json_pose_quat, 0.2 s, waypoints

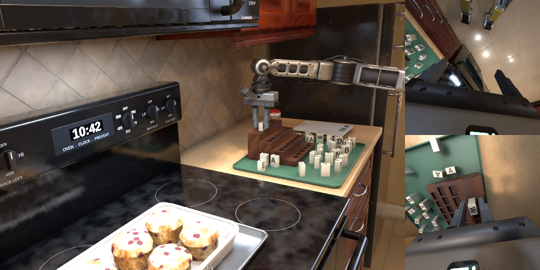R 514 -515 125, 0 0 -100, 66 -75 0, 29. L 280 -12 276, 0 0 -100, 0 100 0, 110. Camera 1006 612 470, -22 -93 -29, -97 25 -6
{"right": {"position": [0.514, -0.515, 0.125], "rotation": [0.000, 0.935, 0.355, -0.001], "gripper": 0.029}, "left": {"position": [0.280, -0.012, 0.276], "rotation": [0.000, -0.001, 1.000, -0.001], "gripper": 0.110}}

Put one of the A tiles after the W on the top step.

{"right": {"position": [0.514, -0.515, 0.140], "rotation": [-0.001, 0.935, 0.355, -0.001]}, "left": {"position": [0.279, -0.012, 0.276], "rotation": [0.000, -0.002, 1.000, -0.001]}}
